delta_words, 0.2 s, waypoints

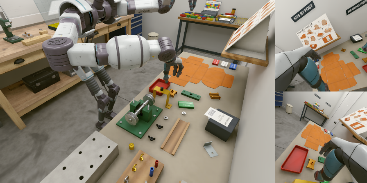R 201 493 752, 4 100 3, 73 -5 69, 70, tips 22 15 153, 33 103 155, 9 106 155. L 294 194 1154, 0 100 -1, -91 0 42, 119, tips 22 14 152, 30 -130 154, 6 -130 154. Base. Camera 656, 0 63 78, 100 0 0

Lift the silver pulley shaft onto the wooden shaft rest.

R left 35 near 33 cw 12 close 17t500509500i500489500m500489500 L left 1 tipaway 0 B500500500
